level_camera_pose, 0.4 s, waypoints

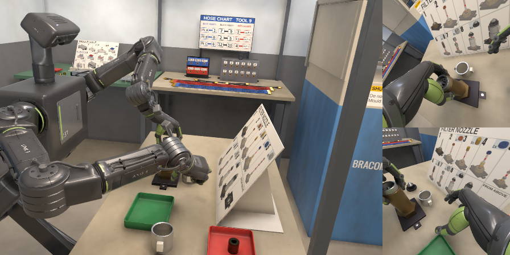R 16 478 849, -25 82 52, 90 0 43, 75, tips 15 2 124, 24 92 125, 6 91 125, -10 40 66, -21 39 60. L -57 443 992, 0 100 0, -85 0 -52, 39, tips 16 -20 124, 24 -75 125, 5 -74 125, -10 -40 58, -21 -40 53. Base. Camera 572, 2 35 94, 100 -6 0
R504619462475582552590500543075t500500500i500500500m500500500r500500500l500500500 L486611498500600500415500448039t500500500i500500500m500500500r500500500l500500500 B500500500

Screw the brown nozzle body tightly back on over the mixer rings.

R504620462475582552590500543075 L486611498500600500404500529024t502461485i498522494m500521493r500499498l500499498
